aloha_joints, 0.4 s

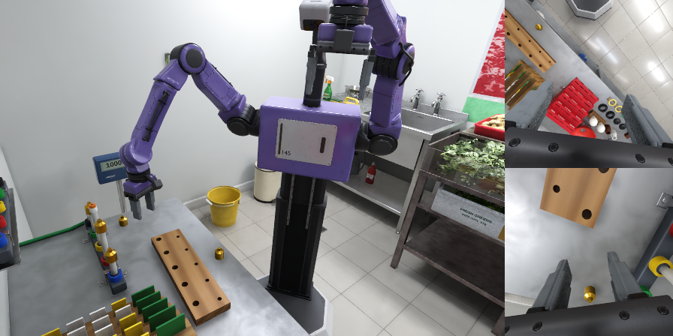R joints 155 27 -25 110 -8 -42 90, 406 -474 120, 0 0 -100, 99 -15 0, 50. L joints 159 -5 30 45 57 -151 90, 459 74 581, 0 0 -100, 0 100 0, 94. Torso joints 812. Base. Camera 1106 77 704, -87 -23 -44, -28 96 4
[2.776, -0.094, 0.518, 0.784, 0.990, -2.643, 1.572, 1.00, 2.697, 0.478, -0.445, 1.924, -0.135, -0.728, 1.562, 0.53, 0.812, 0.000, 0.000, 0.000]

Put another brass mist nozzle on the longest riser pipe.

[2.775, -0.095, 0.518, 0.782, 0.990, -2.644, 1.572, 1.00, 2.724, 0.745, -0.576, 1.758, -0.315, -0.765, 1.148, 0.53, 0.812, 0.000, 0.000, 0.000]
